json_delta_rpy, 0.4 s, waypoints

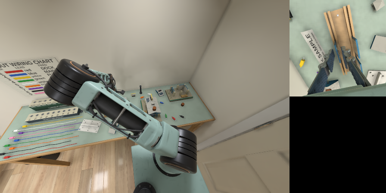R 474 261 61, -1 0 -100, -100 1 1, 24. Base. Head -11 52. Camera -6 120 740, 60 -12 -79, -20 -98 0

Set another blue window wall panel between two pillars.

{"arm": {"position": {"x": -0.2, "y": -0.1, "z": 0.5}, "grip": 0.00}, "base": {"forward": -0.2, "left": 0.0, "turn_left": 0.0}}
